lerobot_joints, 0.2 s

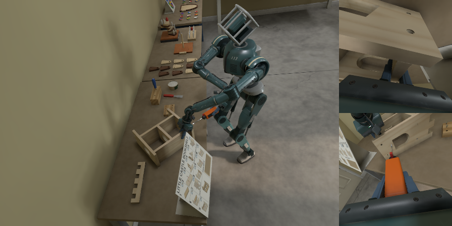R joints 87 -20 -117 97 33 -94 -45, 389 162 121, 83 10 -55, 1 -99 -17, 42. L joints 96 24 -124 61 83 -46 -120, 686 235 105, 49 10 -87, -21 98 0, 18. Torso joints 414. Base. Camera 1013 1298 1386, -19 -71 -68, -90 40 -17
{"right_j1.pos": 86.6, "right_j2.pos": -20.4, "right_j3.pos": -116.7, "right_j4.pos": 97.1, "right_j5.pos": 32.5, "right_j6.pos": -93.6, "right_j7.pos": -45.4, "right_grip.pos": 38, "left_j1.pos": 95.5, "left_j2.pos": 24.0, "left_j3.pos": -124.3, "left_j4.pos": 61.4, "left_j5.pos": 83.1, "left_j6.pos": -46.0, "left_j7.pos": -120.2, "left_grip.pos": 16, "t1.pos": 414.4, "forward.pos": 0.0, "left.pos": 0.0, "turn_left.pos": 0.0}

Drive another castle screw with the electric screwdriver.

{"right_j1.pos": 83.6, "right_j2.pos": -20.9, "right_j3.pos": -119.0, "right_j4.pos": 96.5, "right_j5.pos": 25.6, "right_j6.pos": -94.7, "right_j7.pos": -52.3, "right_grip.pos": 29, "left_j1.pos": 95.7, "left_j2.pos": 24.1, "left_j3.pos": -124.4, "left_j4.pos": 61.7, "left_j5.pos": 82.9, "left_j6.pos": -46.0, "left_j7.pos": -119.8, "left_grip.pos": 1, "t1.pos": 413.4, "forward.pos": 0.0, "left.pos": 0.3, "turn_left.pos": 0.0}
